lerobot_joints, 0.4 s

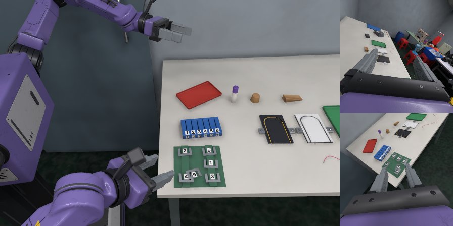R joints 141 92 58 125 88 59 -15, 506 -271 249, 66 51 -55, 58 -81 -6, 46. L joints 148 53 39 111 7 12 123, 636 165 340, 85 -51 -12, -47 -84 27, 94. Torso joints 646. Camera 511 -571 746, 6 69 -72, 99 -13 -4
{"right_j1.pos": 141.3, "right_j2.pos": 92.1, "right_j3.pos": 58.0, "right_j4.pos": 124.9, "right_j5.pos": 87.8, "right_j6.pos": 58.8, "right_j7.pos": -15.4, "right_grip.pos": 49, "left_j1.pos": 148.1, "left_j2.pos": 53.0, "left_j3.pos": 38.6, "left_j4.pos": 111.3, "left_j5.pos": 6.9, "left_j6.pos": 11.8, "left_j7.pos": 123.5, "left_grip.pos": 100, "t1.pos": 646.4}

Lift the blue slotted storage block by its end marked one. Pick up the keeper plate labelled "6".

{"right_j1.pos": 135.0, "right_j2.pos": 63.4, "right_j3.pos": 55.2, "right_j4.pos": 111.0, "right_j5.pos": 87.3, "right_j6.pos": 61.2, "right_j7.pos": 1.1, "right_grip.pos": 49, "left_j1.pos": 144.6, "left_j2.pos": 28.6, "left_j3.pos": 35.1, "left_j4.pos": 110.9, "left_j5.pos": 18.0, "left_j6.pos": 36.2, "left_j7.pos": 121.2, "left_grip.pos": 100, "t1.pos": 646.8}
